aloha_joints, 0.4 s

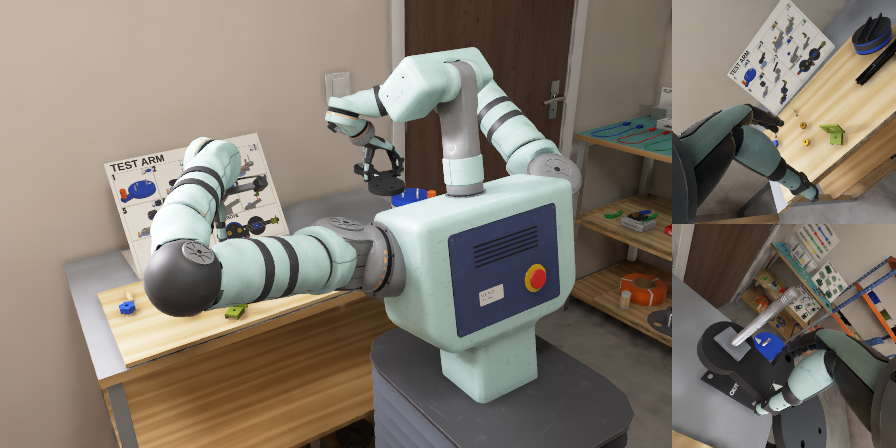R joints 131 38 -108 81 -124 141 -82, 523 -131 203, 0 -3 -100, -11 -99 3, 71, tips 12 -2 105, 18 82 106, 3 82 106. L joints 102 136 -66 142 126 -78 57, 336 362 234, 0 0 -100, -100 0 0, 81, tips 13 10 103, 18 -89 104, 3 -90 105. Torso joints 192. Base. Camera -638 628 692, 80 -43 -41, -49 -87 -5
[1.774, 2.373, -1.155, 2.476, 2.197, -1.355, 0.993, 1.00, 0.013, 0.010, 0.103, 0.018, -0.089, 0.104, 0.003, -0.090, 0.105, 2.295, 0.663, -1.885, 1.409, -2.160, 2.460, -1.430, 0.88, 0.012, -0.002, 0.105, 0.018, 0.082, 0.106, 0.003, 0.082, 0.106, 0.192, 0.000, 0.000, 0.000]

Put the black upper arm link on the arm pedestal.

[1.775, 2.374, -1.154, 2.476, 2.198, -1.355, 0.994, 1.00, 0.013, 0.010, 0.103, 0.018, -0.089, 0.104, 0.003, -0.090, 0.105, 2.246, 0.808, -1.932, 1.434, -2.199, 2.302, -1.514, 0.70, 0.015, 0.029, 0.105, 0.016, 0.058, 0.107, 0.005, 0.071, 0.106, 0.192, 0.000, 0.000, 0.000]
